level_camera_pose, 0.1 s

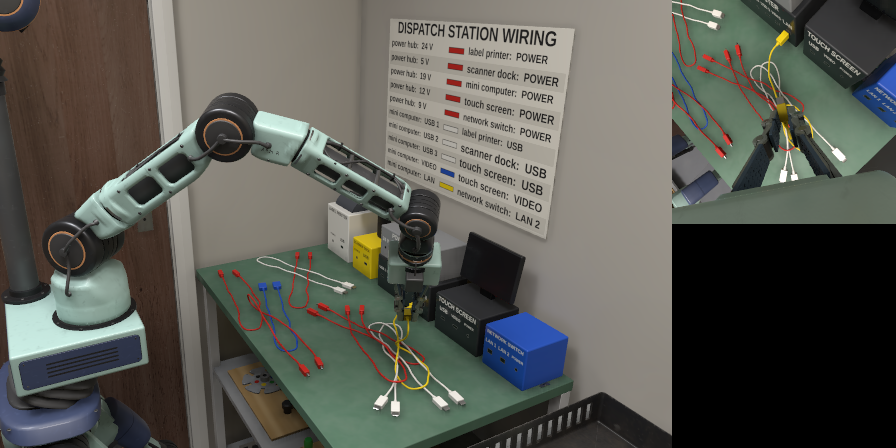R 151 598 1097, 2 90 43, 100 1 -6, 15. Base. Camera 730, 0 35 94, 100 -1 0
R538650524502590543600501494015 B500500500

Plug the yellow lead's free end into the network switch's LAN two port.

R544651519515590541594500465000
